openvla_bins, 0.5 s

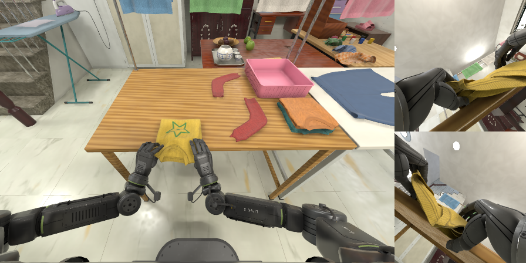R -15 69 565, -33 -51 79, -9 -82 -56, 57, tips 13 6 105, 17 74 105, 3 77 105, -10 74 102, -23 75 92. L -142 61 548, 33 -50 80, -9 83 55, 2, tips 13 -28 105, 19 -43 106, 1 -42 107, -11 -39 103, -24 -54 91. Base. Head 0 48. Camera 1247, 0 -67 -75

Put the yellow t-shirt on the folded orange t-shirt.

128 125 119 128 128 128 143 128 131 128 128 125 128 128 124 128 128 122 128 128 123 128 128 128 128 128 128 128 0 128 128 128 128 128 128 128 128 128 128 128 128 128 128 128 128 128 128 128 128
